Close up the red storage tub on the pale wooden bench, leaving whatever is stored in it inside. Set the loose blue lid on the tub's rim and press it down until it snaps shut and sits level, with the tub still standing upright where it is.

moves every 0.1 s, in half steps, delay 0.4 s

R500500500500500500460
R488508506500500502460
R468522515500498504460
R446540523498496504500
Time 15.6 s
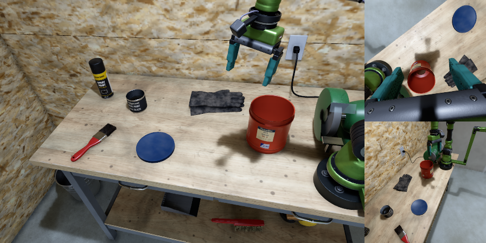C542 R535590389485599498422490562094e614551362

R426552529500494508460
R417560533500494512460
R417562533500492512469
R417564533500492512500
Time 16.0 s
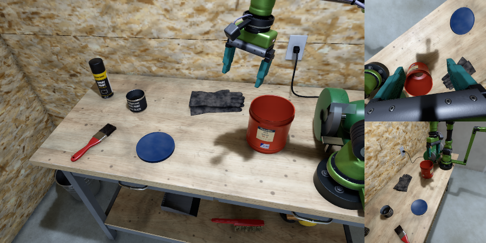C542 R528595392483599497422488561071e609551364

R417564533502492514500
R417566533504492514500
R419568533504490514500
R421568531504490514500
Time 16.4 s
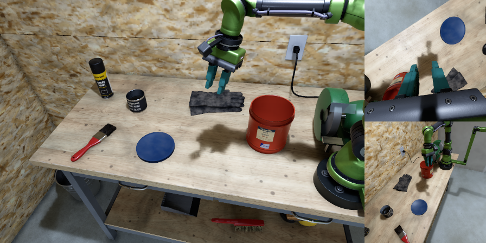C542 R512607398477597496420483557026e598553369

R421568531506490514500
R421570531508490514500
R422572529510490512500
R424574529512490512500
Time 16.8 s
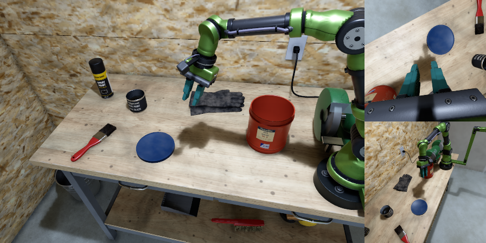C542 R494622406468595496418474551026e584558375

R426576527514490512500
R428578527516490510500
R430582525518488508500
R440582521518490506500
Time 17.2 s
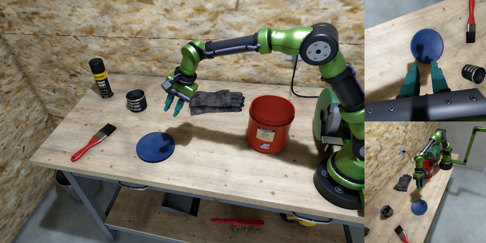C542 R477638413461592500417465543026e571567381

R452578515518492506500
R468564511516494504500
R482548504512494502500
R492528502508496502500
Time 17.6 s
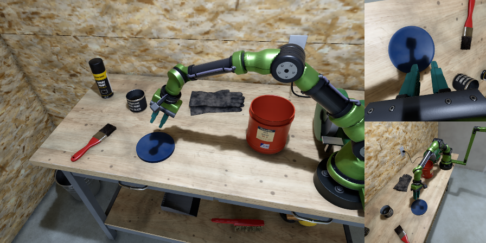C542 R462656419455589507416456531026e558580386

hold
hold
hold
hold
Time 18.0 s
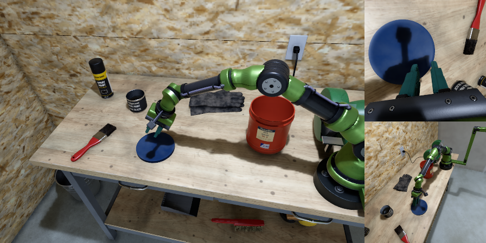C542 R456669421453587514416451522026e551590386

R496508500
R494520500
R496526500
R498528500
R500526500
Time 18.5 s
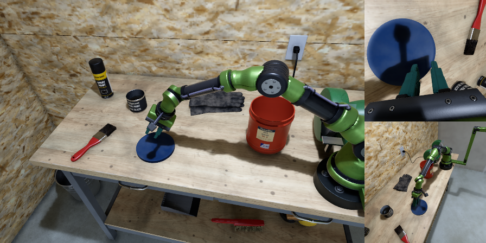C542 R456669421453587515416451522026e550591385

R500522500
R500516500
R500508498
R502506484500498500500
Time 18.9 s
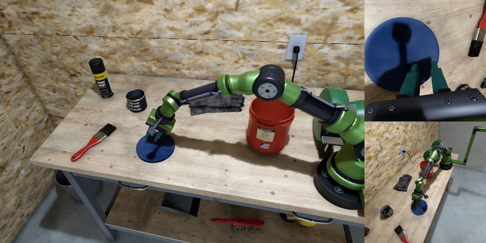C542 R455675421453587515416451522026e549594386

R501504466500496500500
R499504444500490500500
R499504428500486498500
R501504414498482498500
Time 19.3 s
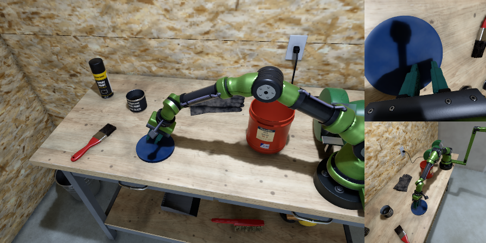C542 R455677420453587515416450522026e548595386

R501504410498478500500
R501504416500480500500
R501504426500486500500e502490482
R501504444500490498500
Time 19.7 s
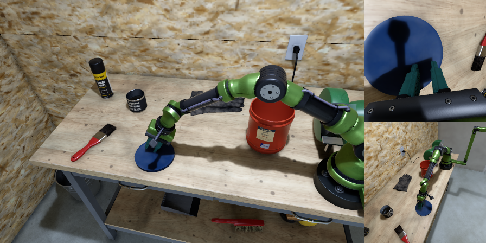C542 R455677407452587511414451514026e548592382

R501502464500494498500
R502484482
R502468494
R500472500
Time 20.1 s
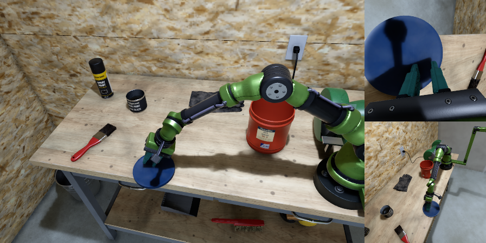C542 R454677391450587505413450503026e549588377

hold
hold
hold
R500498492498502508500
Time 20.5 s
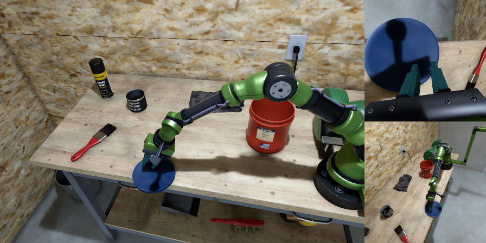C542 R455673387451587504413451502026e550586375

R500496482496502518500
R499492464494504526500
R501492448494508530500
R501494436495508534500
R501496436497508534500
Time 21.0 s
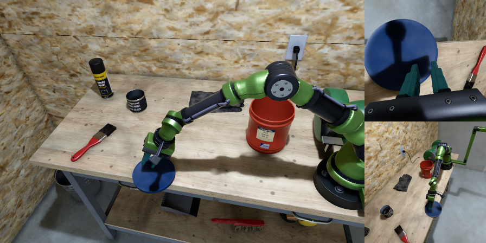C542 R455673387449586504414449503026e551585375

R501498436497508534500
R501502438499510534500
R503506444501512534500
R503510448503512534500
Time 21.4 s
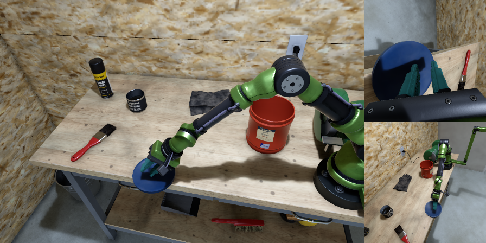C542 R455671376431572503428431509026e554580371

R503512456505512532500
R503514462507514532500
R504518472508516530500
R504520482510518528500
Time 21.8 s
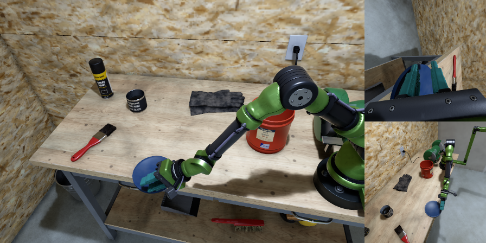C542 R455672362415552508449415515026e553581359

R504520492514518528500
R504520500516520526500
R504518514516520524500
R504516526516520522500
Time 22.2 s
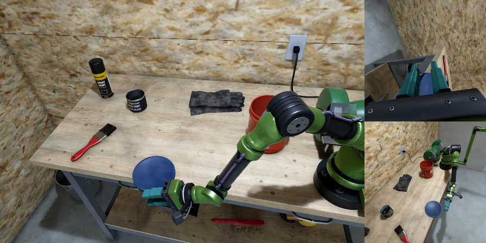C542 R456675354407530520472405515026e548590348

R502512530512514514500
R501506532506508506500
R500502526
R500502518
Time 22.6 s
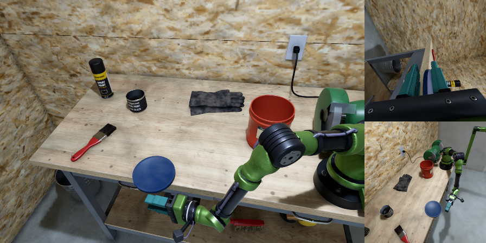C542 R457679354407509536493400506026e544604339

hold
R500500502
hold
hold
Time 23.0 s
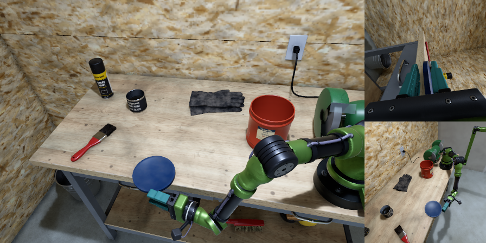C542 R458681361410500543500400500026e542610339

R500500500500500500474
hold
hold
hold
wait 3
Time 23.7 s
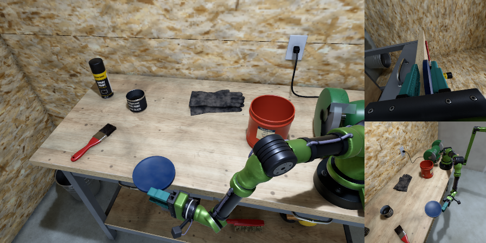C542 R458681362410500543500400500026e542610339

hold
R502490500
R506474502
R516454506498504498500
R526436514494512492500
R538426519490520486500
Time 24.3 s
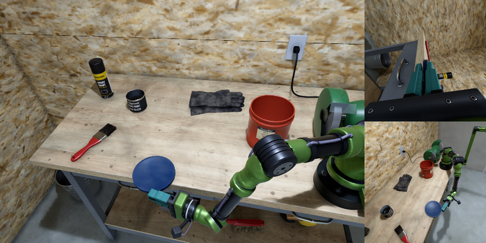C542 R458681362410500543500400500010e542610339

R550424525488526484500
R560426529490530484500
R565432535490532484500
R565440537492534486500
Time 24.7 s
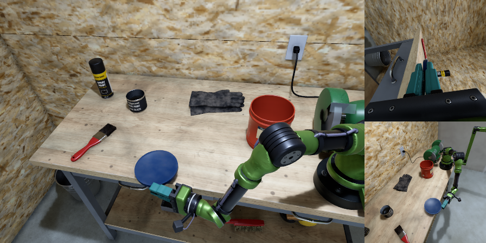C542 R461672363411504546497400503010e545599340

R567444539494536488500
R571448541496536490500
R573454545500536492500
R575458547502538494500
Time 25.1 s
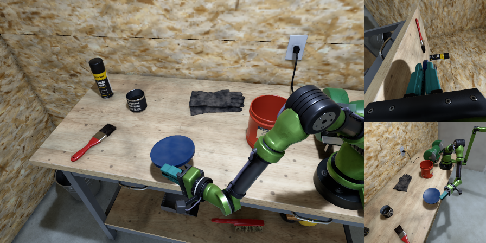C542 R474656369424519563487402513010e557579343

R577462549504538494500
R581468549508538496500
R585472551510538498500
R587474553514536500500
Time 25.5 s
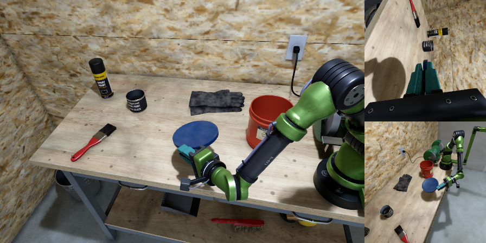C542 R489644378445526579484403520010e568568346

R589478553516534502500
R593486552518534502500
R597492552520532502500
R593500550522528502500
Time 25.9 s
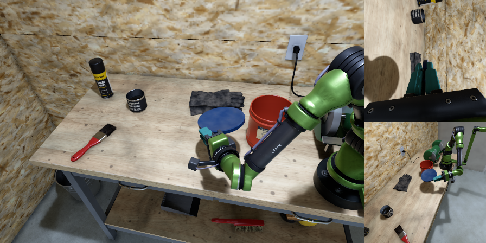C542 R509636390473522594488403520010e575563347

R585506545520524502500
R569512535516518502500
R548514523512512502500
R528510514508506502500
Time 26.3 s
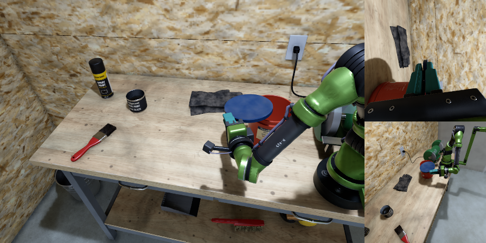C542 R530633402495509599492401508010e575563346

hold
R502502500500502500500
hold
hold
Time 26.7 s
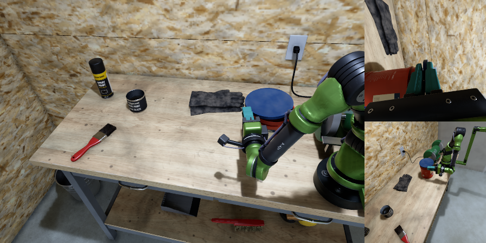C542 R543636408506498600494400499010e572566344

R502510500
R504520500
R504522500
R502518500
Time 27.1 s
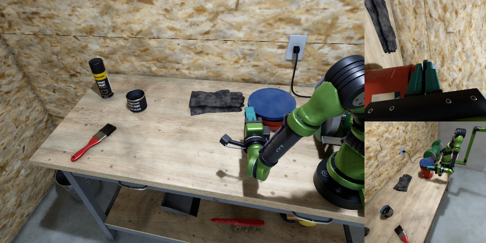C542 R544636409508497600494400498010e571567343

R502512500
R500506500
hold
R500502500
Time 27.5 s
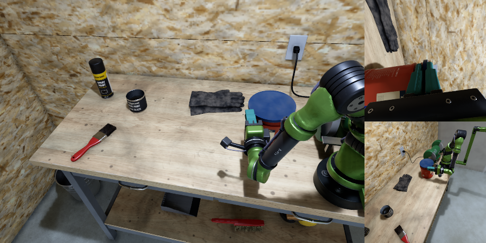C542 R545640409508497600494400498010e568569342

hold
hold
R500502500498500500517
hold
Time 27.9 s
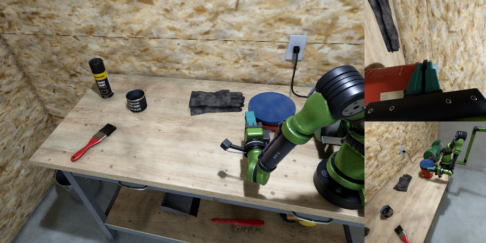C542 R545641409508497600494400497010e567570341

hold
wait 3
R494498498
R486496494
R484490494
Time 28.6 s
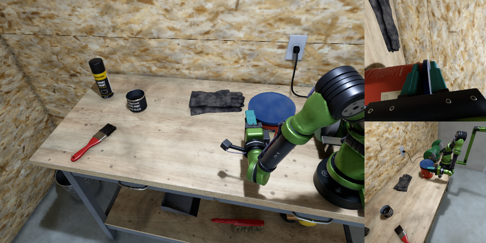C542 R545641409508497600494400498027e567571341

R492480498e514484514
R504478502
R514488506
R514496506
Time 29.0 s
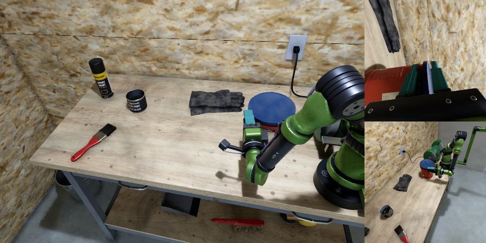C542 R543641408508497600494400498027e567570341

R510500504
R506500502
hold
R498498500
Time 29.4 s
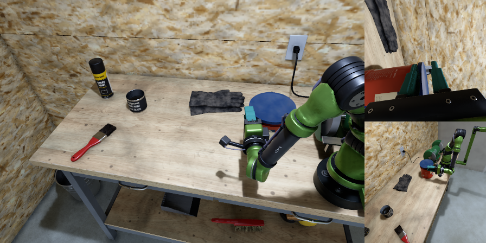C542 R545637409508498600494400498027e570567344

R492496496
R490484496496500500500
R494462500490498500500
R502454504482496502500
